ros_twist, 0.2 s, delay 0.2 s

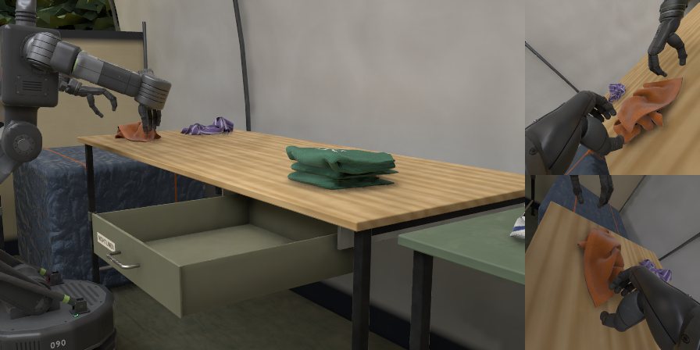R 448 46 833, 3 5 -100, 49 87 6, 45, tips 15 17 124, 21 77 126, 4 77 125, -13 78 121, -27 80 109. L 383 299 888, 44 -16 -89, -82 34 -46, 40, tips 15 -19 124, 21 -74 125, 4 -75 125, -13 -75 122, -27 -78 109. Base. Camera -416 -2104 1062, 53 83 -18, 84 -54 0

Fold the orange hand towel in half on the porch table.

right_twist: {linear: {x: -0.002, y: 0.005, z: -0.029}, angular: {x: 0.03, y: -0.02, z: -0.11}}
right_gripper: {position: 0.045}
right_thumb: {thumb_x: 0.000, thumb_y: 0.000, thumb_z: 0.000}
right_index: {index_x: 0.000, index_y: 0.000, index_z: 0.000}
right_middle: {middle_x: 0.000, middle_y: 0.000, middle_z: 0.000}
right_ring: {ring_x: 0.000, ring_y: 0.000, ring_z: 0.000}
right_little: {little_x: 0.000, little_y: 0.000, little_z: 0.000}
left_twist: {linear: {x: 0.016, y: -0.031, z: -0.056}, angular: {x: -0.11, y: -0.32, z: 0.24}}
left_gripper: {position: 0.040}
left_thumb: {thumb_x: 0.000, thumb_y: 0.000, thumb_z: 0.000}
left_index: {index_x: 0.000, index_y: 0.000, index_z: 0.000}
left_middle: {middle_x: 0.000, middle_y: 0.000, middle_z: 0.000}
left_ring: {ring_x: 0.000, ring_y: 0.000, ring_z: 0.000}
left_little: {little_x: 0.000, little_y: 0.000, little_z: 0.000}
cmd_vel: {linear: {x: 0.000, y: 0.000}, angular: {z: 0.00}}
